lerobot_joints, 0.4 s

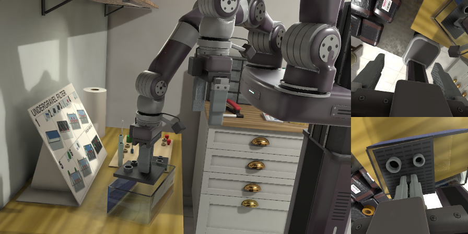R joints -43 63 22 55 -1 40 60, 429 156 129, 1 0 -100, -28 -96 0, 8. L joints 25 0 26 124 0 31 -10, 302 303 333, -1 -1 -100, 25 -97 0, 94. Torso joints 776. Base. Camera 398 1010 519, -4 -96 -28, -100 2 9
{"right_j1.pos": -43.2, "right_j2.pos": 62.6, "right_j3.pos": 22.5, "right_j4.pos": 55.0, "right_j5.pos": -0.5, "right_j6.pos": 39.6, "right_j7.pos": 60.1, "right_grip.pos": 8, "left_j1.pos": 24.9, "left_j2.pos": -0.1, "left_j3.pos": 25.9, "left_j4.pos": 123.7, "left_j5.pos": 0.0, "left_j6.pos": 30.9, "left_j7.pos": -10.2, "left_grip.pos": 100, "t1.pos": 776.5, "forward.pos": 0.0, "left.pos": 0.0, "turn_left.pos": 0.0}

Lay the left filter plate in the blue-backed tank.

{"right_j1.pos": -43.7, "right_j2.pos": 64.6, "right_j3.pos": 21.4, "right_j4.pos": 53.1, "right_j5.pos": -0.2, "right_j6.pos": 40.5, "right_j7.pos": 61.6, "right_grip.pos": 0, "left_j1.pos": 24.9, "left_j2.pos": 0.0, "left_j3.pos": 25.9, "left_j4.pos": 123.7, "left_j5.pos": 0.1, "left_j6.pos": 30.9, "left_j7.pos": -10.3, "left_grip.pos": 100, "t1.pos": 776.5, "forward.pos": -0.1, "left.pos": 0.1, "turn_left.pos": 0.0}
